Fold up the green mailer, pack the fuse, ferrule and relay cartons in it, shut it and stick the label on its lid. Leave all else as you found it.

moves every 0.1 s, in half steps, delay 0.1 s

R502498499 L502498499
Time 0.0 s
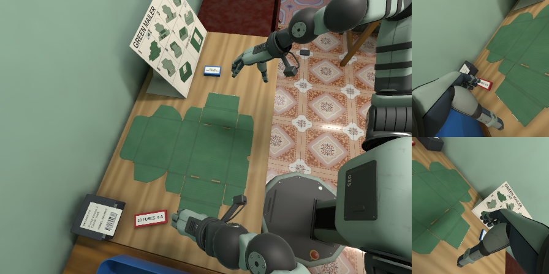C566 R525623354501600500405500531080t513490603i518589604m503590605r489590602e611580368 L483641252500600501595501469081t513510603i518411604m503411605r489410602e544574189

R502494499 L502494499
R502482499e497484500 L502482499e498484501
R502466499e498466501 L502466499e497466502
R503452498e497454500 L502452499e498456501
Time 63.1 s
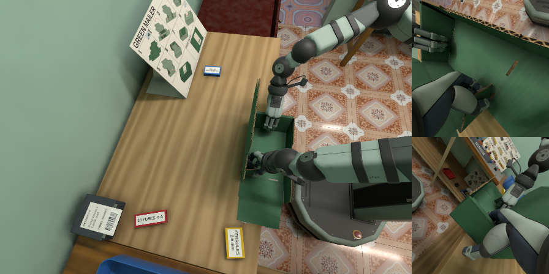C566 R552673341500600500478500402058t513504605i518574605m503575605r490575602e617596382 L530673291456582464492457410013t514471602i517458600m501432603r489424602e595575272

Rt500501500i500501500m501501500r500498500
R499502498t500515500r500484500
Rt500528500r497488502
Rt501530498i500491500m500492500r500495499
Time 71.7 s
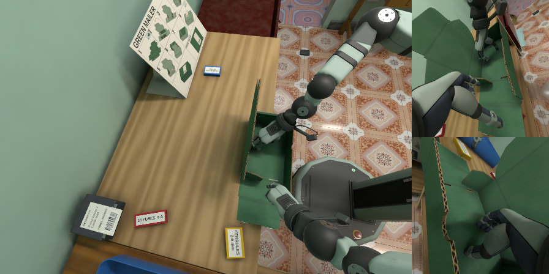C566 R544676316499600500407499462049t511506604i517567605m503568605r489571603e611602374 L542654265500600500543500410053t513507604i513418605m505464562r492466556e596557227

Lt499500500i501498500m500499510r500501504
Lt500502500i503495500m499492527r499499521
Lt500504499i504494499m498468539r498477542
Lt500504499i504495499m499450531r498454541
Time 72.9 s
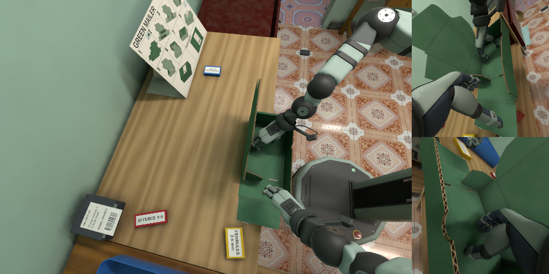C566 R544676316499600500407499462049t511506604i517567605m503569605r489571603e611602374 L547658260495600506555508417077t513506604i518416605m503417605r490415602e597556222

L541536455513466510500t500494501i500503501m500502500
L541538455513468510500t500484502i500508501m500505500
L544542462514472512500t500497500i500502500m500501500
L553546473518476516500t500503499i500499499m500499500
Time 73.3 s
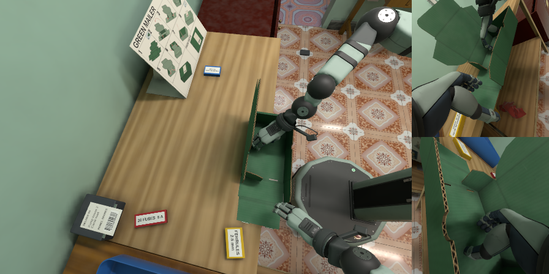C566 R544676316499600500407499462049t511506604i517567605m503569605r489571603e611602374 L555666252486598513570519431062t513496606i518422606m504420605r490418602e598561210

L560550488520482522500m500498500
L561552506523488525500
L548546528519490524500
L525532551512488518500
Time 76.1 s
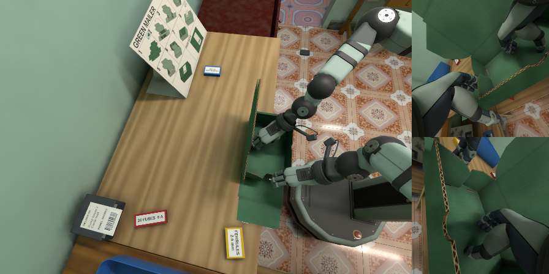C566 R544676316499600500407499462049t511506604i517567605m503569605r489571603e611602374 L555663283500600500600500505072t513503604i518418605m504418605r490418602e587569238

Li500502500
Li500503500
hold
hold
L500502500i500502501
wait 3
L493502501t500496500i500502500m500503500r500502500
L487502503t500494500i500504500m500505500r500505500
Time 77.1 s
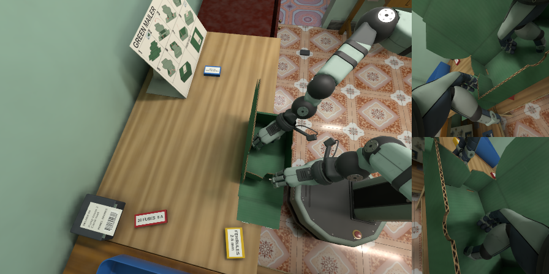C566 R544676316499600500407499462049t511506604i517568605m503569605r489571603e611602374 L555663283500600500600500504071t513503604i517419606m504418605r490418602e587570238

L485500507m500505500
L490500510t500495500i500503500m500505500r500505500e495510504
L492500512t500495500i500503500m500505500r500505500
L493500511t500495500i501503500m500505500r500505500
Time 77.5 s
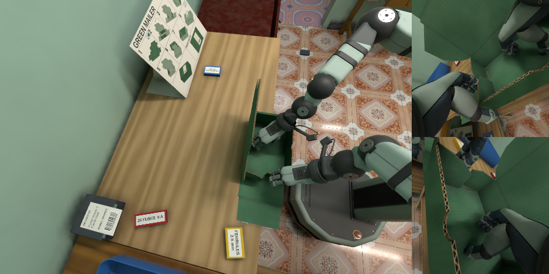C566 R544676316499600500407499462049t511506604i517568605m503569605r489571603e611602374 L553663284500600500600500504059t513496604i517424606m504425605r490424602e586571239

L499500511500504500500t500495500i501499500m500505500r500505500
L500500510500508500500t500495500i501497500m500505500r500505500
L502500509500512500500t500495500m500505500r500505500
L502500509500512500500t500496500m500505500r500505500
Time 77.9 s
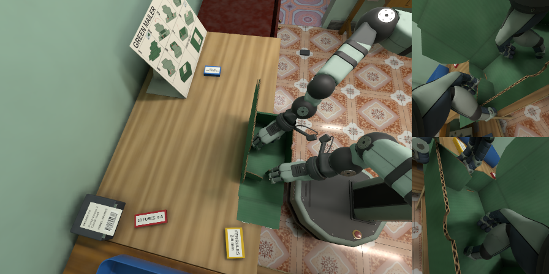C566 R544676316499600500407499462049t511506604i517568605m503569605r489571603e611602374 L552663286500600500600500501050t513490604i518423606m504431605r490430602e586571239

L502502509500510500500t500496500i500499500m500505500r500505500
L503502508500510500500t500496500i500499500m500505500r500505500
L503500508500510500500t500501500m500505500r500505500
L503500508500510500500i500499500m500505500r500505500
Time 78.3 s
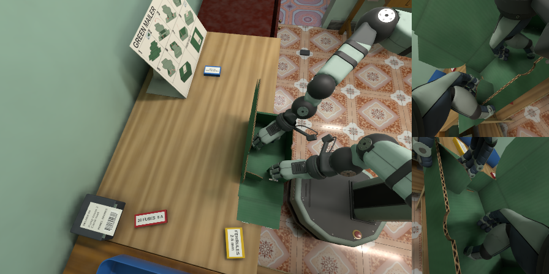C566 R544676316499600500407499462049t511506604i517568605m503569605r489571603e611602374 L553663288500600500600500493044t513486604i517422606m504437605r490436602e586571238

L504500505500510500500m500505500r500505500
L504502502500508500500i500499500m500505500r500505500
L504502502502506499500t501484497i500508500m500504498r500495500
L506502501502506499500t503467490i500519500m500508496
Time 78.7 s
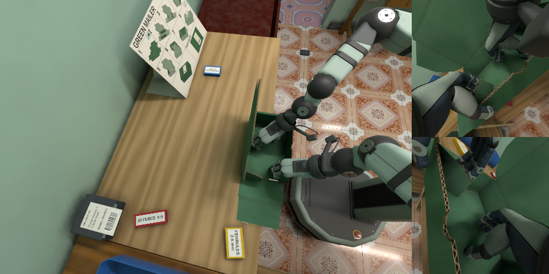C566 R544676316499600500408499462049t511506604i517568605m503569605r489571603e611602374 L554663289500600500599500486040t513485604i517423606m504442605r490441602e586571237

L506500501500504500500t505458482i500526498m500512495
L503498500500504500500t504467485
L501496504500506500500t504472485i500519493m501518494r500502500
L501494504501506502500t505477488i500513494m501520494r500506500
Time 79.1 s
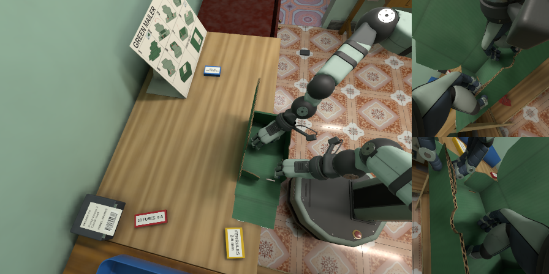C566 R543676317499600500407499462048t511508604i517570605m503570605r489571603e611602374 L556664289500600500598499482002t512462599i517446604m504447603r490435602e586571236

L504496505501504502500t505477487i500513494m500521492r500509500
L505496503500504500500t505475486m500522491r500510500
Lt506473484i499513495m502523490r500510500
L502498503502502499500t506472483i499514495m501523489r500508500
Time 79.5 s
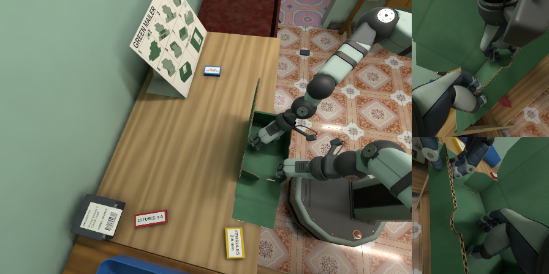C566 R543676316499600500407499462049t511508604i517569605m503569605r489571603e611602374 L556663289499600499598500479001t512462601i518448603m504450606r490445602e586571235

Lt506471482i499514494m501524488
L502500503
Lt505477487i500511496m501516492r500505498
L498502501t501491496i501503499m500507497r500502499
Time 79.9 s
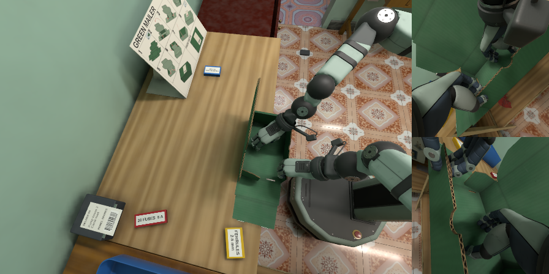C566 R543676316499600500407499462049t511508604i517569605m503569605r489571603e611602374 L556663289499600500598501478001t512463602i516449603m503451607r490450603e586571234

L494502499500502500500t500500499i501499500m500500499r500499500
L492502496499504498500t501500499m501499500r500498500
L489502493i500498500m500498500r500497500
L486502488500498500500t500499499
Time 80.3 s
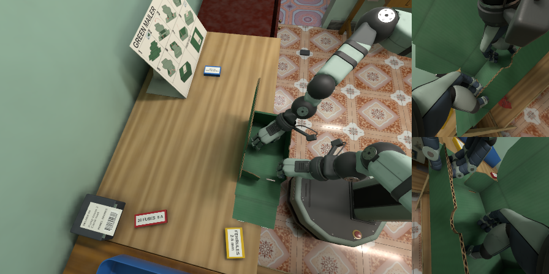C566 R543676316499600500407499462049t511508604i517570605m503570605r489571603e611602374 L555663289500600500597500476006t512467602i517447603m502450606r490450602e586571233

L485502484500494500500t499500499i500497500m500497500r500496500
L484502480500490500500t498507500i500492501m501492499r500492500
L483500475500488500500t498513501i500485501m501489499r500490500
L483500472500486500500t499518501i501480501m501488499r500489500
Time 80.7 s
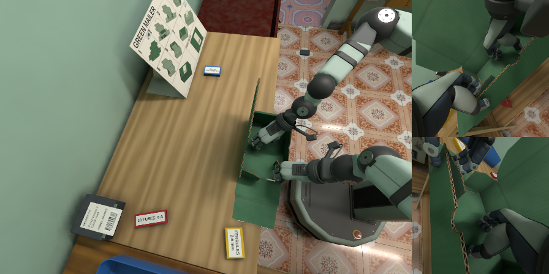C566 R543676316499600500407499462049t511508604i517570605m503570605r489571603e611602374 L553663286500600500598500480019t513474603i517440604m503444606r490443602e586571231

L485500468500486500500t500520501m500489500r500489500
L489502457501492507500t501514500i501489500m500489500r500489500
L492502448503500513500t501508500i500494500m500490500r500490500
L496506437503510520500i500497500m500494500e506516421
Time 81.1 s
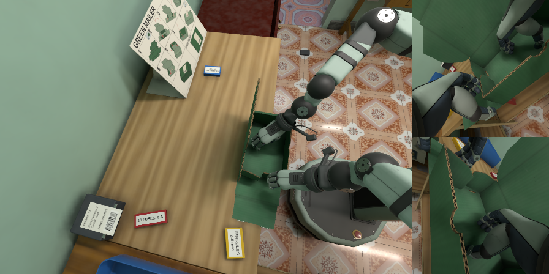C566 R543676316499600500407499462049t511508604i517569605m503570605r489571603e611602374 L550664278497600501599503488056t512494604i518421605m503430605r490429603e587571224

L504510431505520526500i500500501e514530395
L513516436507524528500i500502500e523546377
L517516448510522528500i500503500e536558372
L519516459510518525500i500503500e547570379
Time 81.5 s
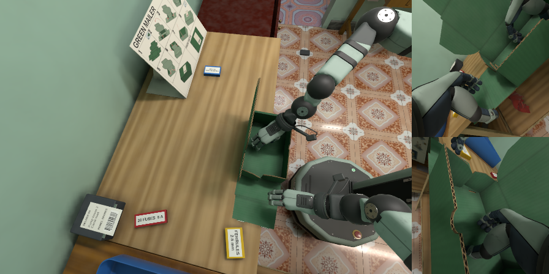C566 R543676316499600500407499462049t511508604i517569605m503570605r489571603e611601374 L550666264479597507594523475060t513496604i518421606m503426605r490425603e591580199

L516514469507514522500i500502500
L515514473508514519500i500502500
L513514472509516521500i500503500
L512514467510516525500i500502500
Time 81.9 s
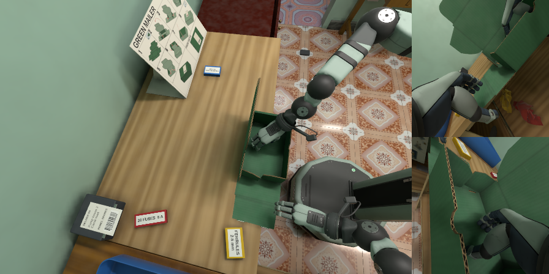C566 R543676316499600500407499462049t511508604i517569605m503570605r489571603e611602374 L554669256463591517585540466058t513496604i518424605m503426605r490425603e603597179

L513518464510516528500
L512532467512514531500
L509546473514510534500
L505560483514504534500
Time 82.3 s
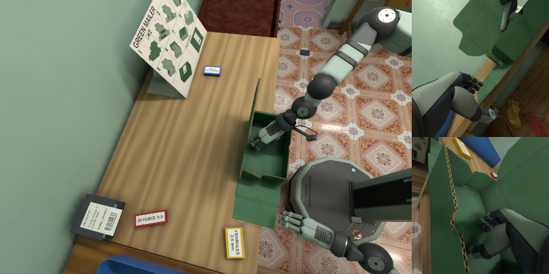C566 R543676316499600500407499462049t511508604i517569605m503570605r489571603e611602374 L556676248447580528571560464058t513496604i518425605m503426605r490425603e607612175

L502568496513502533500
L495568507516500530500e489614547
L485562510516498530500e526618530
L475550507513496526500e536598523
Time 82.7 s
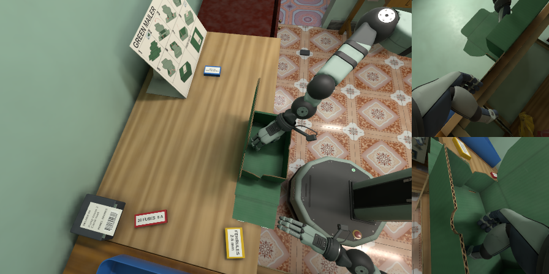C566 R543676316499600500407499462049t511508604i517569605m503569605r489571603e611601374 L554688248432564535557577470058t513496604i518425605m503426605r490425603e605635185

L463532509508498517500e519560521
L460510511e504526515
L472488510501500502500
L488468507
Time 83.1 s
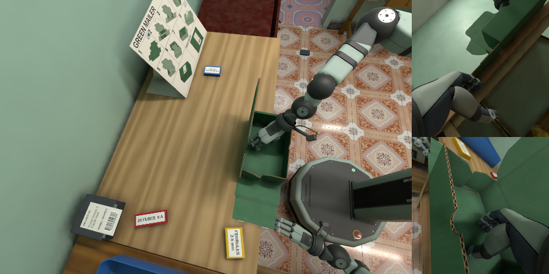C566 R543676316499600500407499462049t511508604i517569605m503569605r489571603e611602374 L547692250425555537549584475058t513496604i518425605m503426605r490425603e607642187

L497448505
L501438504498506497500
L502436509495518494500
L501436512493528488500m500499500
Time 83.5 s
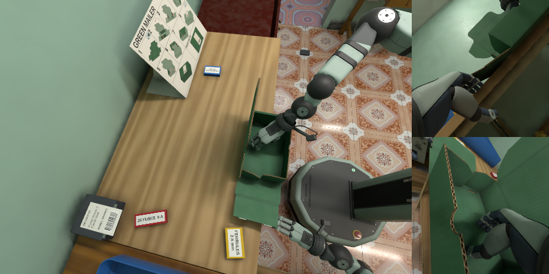C566 R543676316499600500407499462049t511508604i517569605m503569605r489571603e611602374 L546681251427556539549583473058t513496604i518425605m503426606r490425603e607632181

L501442514492534486500
L501450514490536485500
L501458517488536484500m501498499
L498464520487536487500
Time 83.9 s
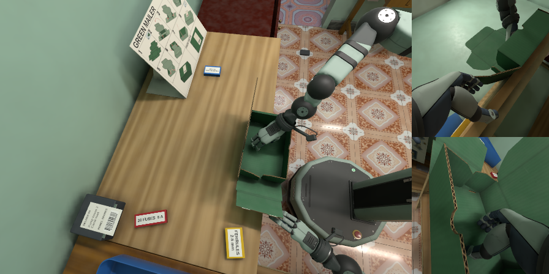C566 R543676316499600500407499462049t511508604i517569605m503569605r489571603e611602374 L547669255446567552547574453058t513496604i518426606m503425605r490425603e613616172

L496468521487536487500m500500499
L495470522484534487500m500501500
L491472525483534488500
L490474529484534490500i500498500e479484512
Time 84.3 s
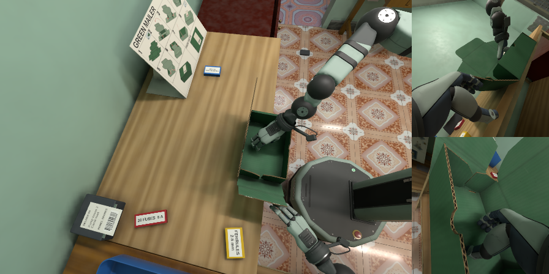C566 R543676316499600500407499462049t511508604i517569605m503570605r489571603e611602374 L547663259466576555538565434058t513496604i517426606m504425605r490425603e613610171

L488478533483534491500
L486480534483534491500
L483480536482534494500
L481480538481534495500
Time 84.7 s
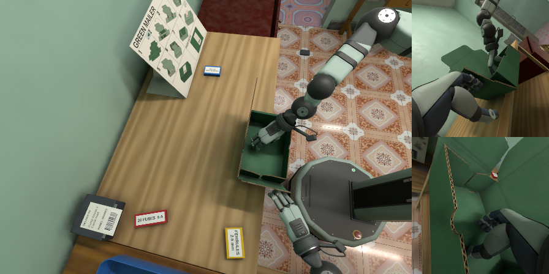C566 R543676316499600500407499462049t511508604i517569605m503569605r489571603e611602374 L545659265483584552525555420058t513496604i517426606m504426605r490425603e604606177

L478480540479534496500i501498499
L477482541479534496500
L478484540480532498500
L479484542479530499500
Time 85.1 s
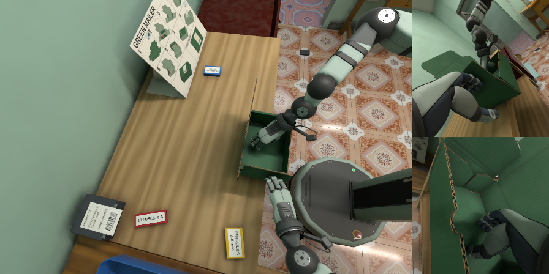C566 R543676316499600500407499462049t511508604i517569605m503569605r489571603e611602374 L540655274499592540502540408058t513496604i518426605m504426605r490425603e592598191

L480488546474530500500
L483494552472528504500i499495500
L487506554471526505500i499493500
L494522548471522505500i499492500
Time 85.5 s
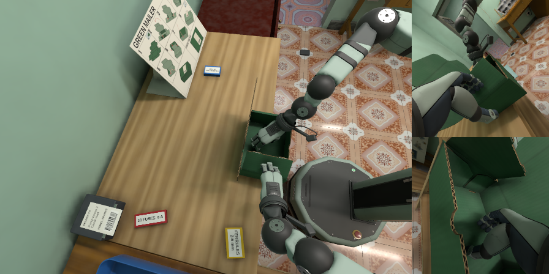C566 R543676316499600500407499462049t511508604i517569605m503569605r489571603e611602374 L537653282503597524484524404056t513496604i518429605m504426605r490425603e583590210

L501540537469514506500i499492500
L503552520472506507500
L500554503478502505500i500501500m499498501
L498546494487500503500i501504500m499498501
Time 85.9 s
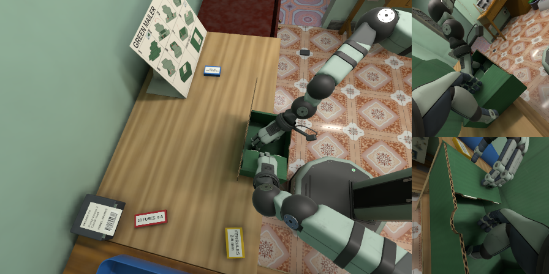C566 R543676316499600500407499462049t511508604i517569605m503570605r489571603e611602374 L537661288501600504474504403060t513496604i517421605m504426604r490425603e580588224

L499526493
Lm500500501
hold
Lm500501500
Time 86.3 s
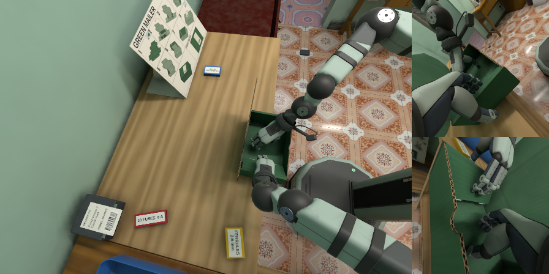C566 R543676316499600500407499462049t511508604i517569605m503570605r489571603e611602374 L537665287500600500474500403060t513496604i518424605m503423606r490425603e580589224

L500510497i500502501m500502500
L499520493i500503501m500503500
L497530490
L498532491
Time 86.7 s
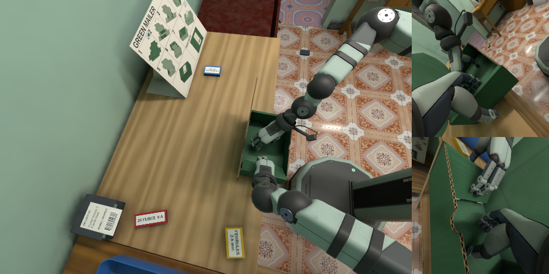C566 R543676316499600500407499462049t511508604i517569605m503570605r489571603e611602374 L537667286500600500474500403059t513496604i518425606m503425605r490425603e579591224

L499526496m501502500
L500514497
L499506498
Lm500501500
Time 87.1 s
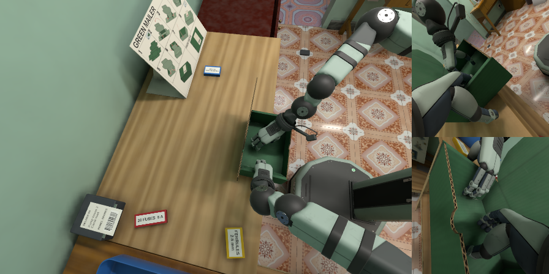C566 R543676316499600500407499462049t511508604i517569605m503570605r489571603e611602374 L536672285500600500474500403058t513496604i518426606m504426605r490425603e579593224

hold
hold
Lt500487501i500499500m500499500r500512500
Lt500474501r499514501
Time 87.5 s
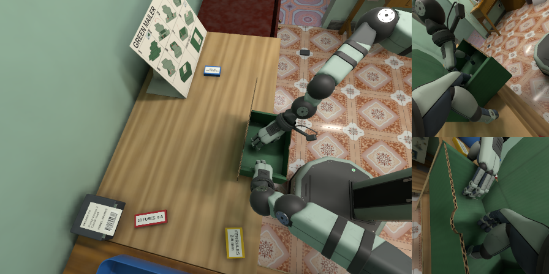C566 R543676316499600500407499462049t511508604i517569605m503570605r489571603e611602374 L536672285500600500474500403052t513490605i518425606m504425605r489429603e579593224

Lt500471499i500505500m500505500r498518497
Lt501475497i500517500m500513500r498518497
Li501513501m499512501r498518496
Lt502487496i501516498m499514498r500518495
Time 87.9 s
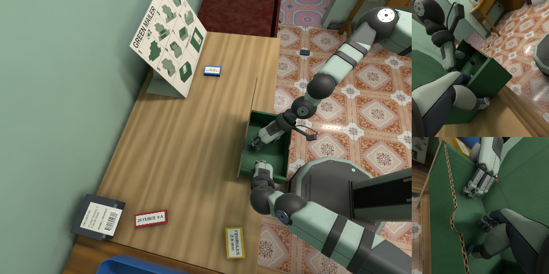C566 R543676316499600500407499462049t511508604i517570605m503570605r489571603e611602374 L537672285500600500473500404023t513470605i518434606m503434606r486436602e579593225

Lt503480492i501519496m499516496
Lt504476491m500518494
Lt504473489m501517493
Lt503475487i499507498m502514494r502508497
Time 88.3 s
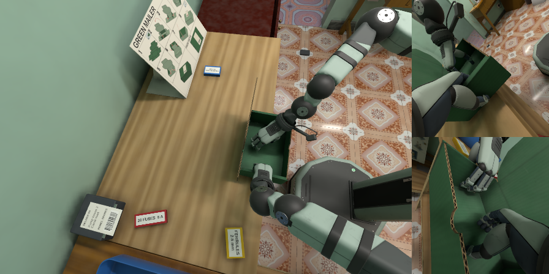C566 R543676316499600500407499462049t511508604i517569605m503569605r489571603e611602374 L536672284500600500474500403004t514464604i520447604m502447603r485447599e579593224

Lt502476487r503510496
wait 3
L501496502
hold
L500496503
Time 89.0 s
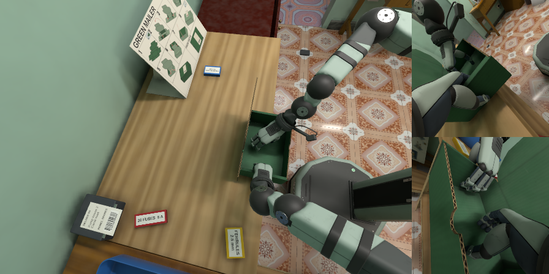C566 R543676316499600500407499462049t511508604i517569605m503569605r489571603e611601374 L536672285500600500474500403004t514465604i520448604m504449603r485449599e579593225

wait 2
L498502494t499500500i498497501m499496502r503501501
L497508487t499496499i498500501m499497502r504496503
L498516484t499495498i498502500m499499501r504498502
L497524487m500502499
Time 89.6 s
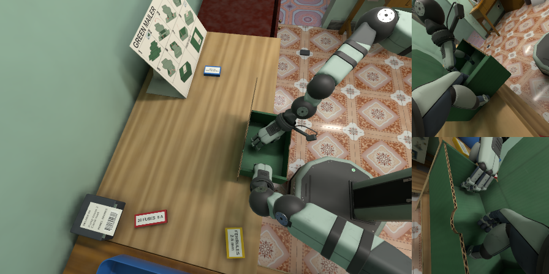C566 R544676316499600500407499462049t511509604i517570605m503570605r489571603e611602374 L536672284500600500474500404007t514464604i518444606m503444605r488445602e579593224

L497528487t500497499m500504499
L497530487r500502499
L497526487
Lt500496499m500502500r500501500
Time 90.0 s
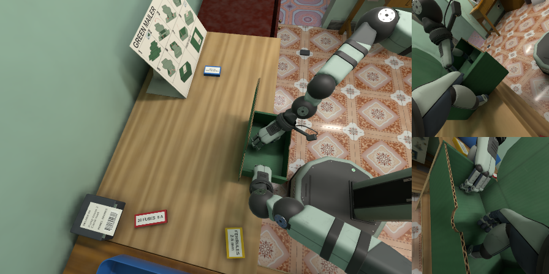C566 R544676317499600500407499462048t511510604i517570605m503571605r489571603e611602374 L536674284499600501473501404006t513463604i518444606m503444605r490444602e579595224

hold
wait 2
R502518499 L498518491t501490496i500508498m500505499r500502499
R498510497 L498510494t502481490i500513495m501507497r500503499
R499508496 L500504497t503477487i499516494m501509497r500504499
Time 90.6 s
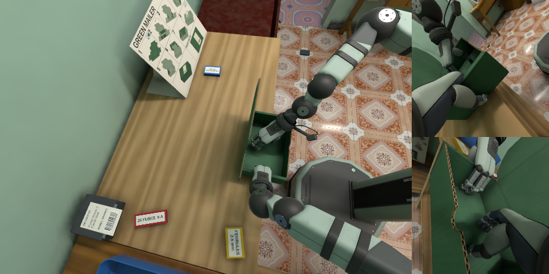C566 R543676316500600500407500462048t511509604i517570605m503570605r489571603e610601373 L536674284499600501474501404005t513462604i518445605m503444605r490444602e579594224

R500508497 L500498500r500503499
R500506500 L497496502i499515495
R494506502 L491498505m500508497
R488506504 L487498506
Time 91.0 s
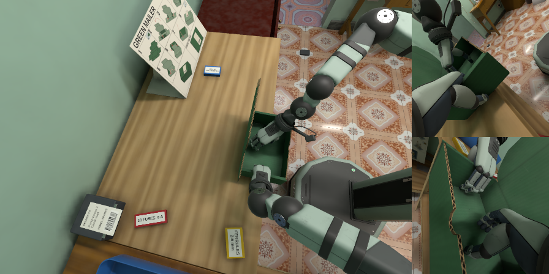C566 R542676316500600500407500462049t512507604i517569605m503568605r489571603e610601373 L535674284500600500474500403004t513462603i517446605m504445605r489445602e578594225

R484506505 L484498505
R485506507 L484498505
R488506507 L487498506
R494506505
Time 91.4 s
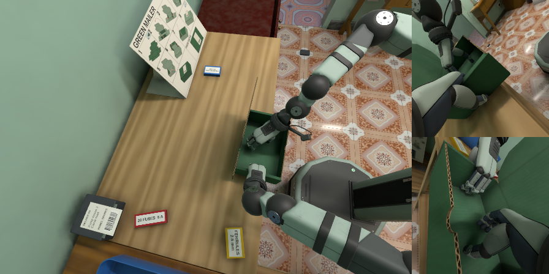C566 R539676317500600500408500462049t513507604i517569605m503569605r489571603e609601371 L531674285500600500474500403004t513462603i517446605m504445605r489444602e578596229

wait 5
L502498499t504476486i500513495
hold
hold
B502501500
